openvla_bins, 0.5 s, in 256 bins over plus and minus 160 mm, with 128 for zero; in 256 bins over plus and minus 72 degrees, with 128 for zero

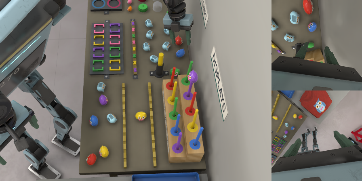R -305 134 866, 0 52 85, -56 71 -44, 110. L 190 -206 1393, 21 72 66, 90 13 -42, 55. Camera 1206, 0 -53 -85

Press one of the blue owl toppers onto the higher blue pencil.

128 128 128 128 128 128 255 136 137 179 101 65 67 127
